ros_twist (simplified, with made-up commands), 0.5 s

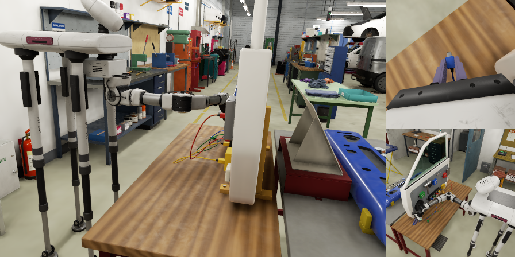R 811 366 60, 26 53 -81, 90 -43 1, 19. Base. Camera 911 -1401 546, -18 94 -28, 98 20 4

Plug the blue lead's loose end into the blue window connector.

twist: {linear: {x: -0.050, y: -0.193, z: 0.133}, angular: {x: -0.01, y: -0.01, z: -0.48}}
gripper: {position: 0.000}
cmd_vel: {linear: {x: 0.000, y: 0.000}, angular: {z: 0.000}}
